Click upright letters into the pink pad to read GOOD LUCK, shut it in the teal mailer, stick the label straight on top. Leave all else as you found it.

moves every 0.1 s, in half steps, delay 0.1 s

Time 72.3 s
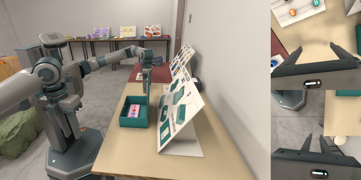C528 R442601363505600502597496476034e368567339 L521633508500600500467500406128e489577586

R567426657500490500500e609414560
R556430660502490501500e602416568
R546438658501490503500e594420572
R536444654501492503500e587426575
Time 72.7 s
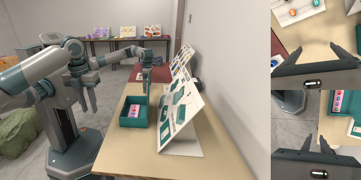C528 R453589387504600502598496481034e384554349 L521633508500600500467500406128e489577586

R527452646498492503500e578432575
R518458634498494503500e570438574
R512466621498494503500e559448567
R506474605e549456561
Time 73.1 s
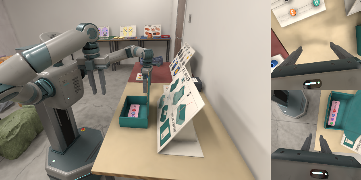C528 R458582409502600501599498485034e395543361 L521633508500600500467500406128e488577586

R502480588501496503500e540464553
R498484567499498502500
R498488546
R498494527
